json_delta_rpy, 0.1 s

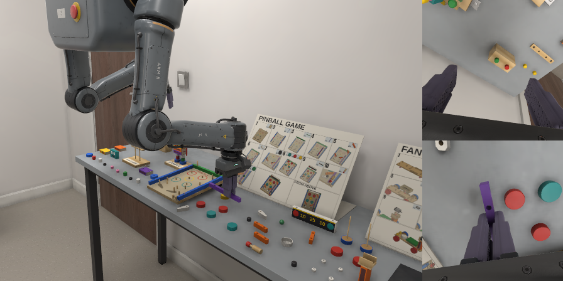R 297 -263 53, 1 0 -100, -100 10 -1, 9. L 434 301 251, 22 7 -97, -43 90 -4, 94. Base. Camera -486 -938 536, 68 67 -28, 71 -71 3

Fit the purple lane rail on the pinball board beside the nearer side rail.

{"right": {"position": {"x": -6.7, "y": 15.4, "z": 7.8}, "rotation": {"roll": 0.3, "pitch": -0.3, "yaw": -8.3}, "grip": 0.00}}
